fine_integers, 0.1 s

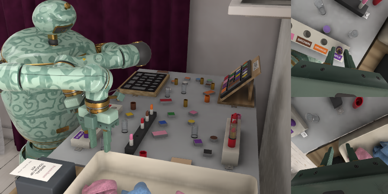R 641 -83 90, 1 0 -100, 93 37 1, 40. L 468 -36 74, 18 19 -97, 75 -67 1, 28. Base. Camera 1360 -484 590, -72 57 -39, 62 78 0
64103,-8283,9006,17636,25930,59,4010,46809,-3599,7429,-27561,-12382,-3724,2769,0,0,0

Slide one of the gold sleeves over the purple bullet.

64125,-8274,8968,17651,25922,42,4009,46882,-3605,7365,-27553,-12373,-3709,1069,3,-5,-1
